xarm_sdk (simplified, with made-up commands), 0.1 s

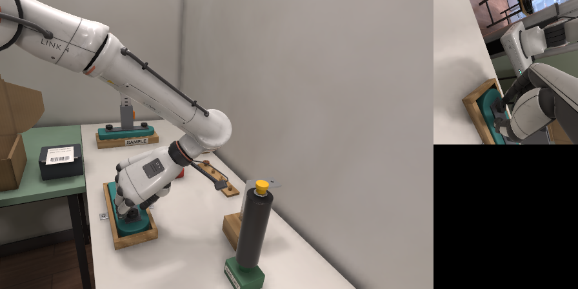R 499 -17 61, 0 52 -85, -100 1 1, 14, tips 21 36 176, 23 94 180, 9 47 117, -14 60 80, -30 59 73. Base. Camera 252 -506 494, 68 62 -40, 70 -71 10
arm.set_servo_cartesian([499.4, -16.9, 60.7, 179.4, 31.3, -90.7])
arm.set_gripper_position(85)
arm.move_thumb(21.3, 35.6, 176.1)
arm.move_index(22.5, 93.7, 180.2)
arm.move_middle(8.6, 47.4, 117.2)
arm.move_ring(-14.0, 60.4, 80.3)
arm.move_little(-29.7, 59.1, 72.6)
base.move(0.0, 0.0, 0.0)

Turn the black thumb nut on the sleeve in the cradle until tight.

arm.set_servo_cartesian([475.6, -10.4, 61.0, 179.8, 31.2, -90.6])
arm.set_gripper_position(92)
arm.move_thumb(20.3, 33.9, 176.4)
arm.move_index(22.4, 91.3, 179.7)
arm.move_middle(8.5, 47.5, 117.3)
arm.move_ring(-14.6, 61.2, 79.4)
arm.move_little(-29.4, 59.2, 72.9)
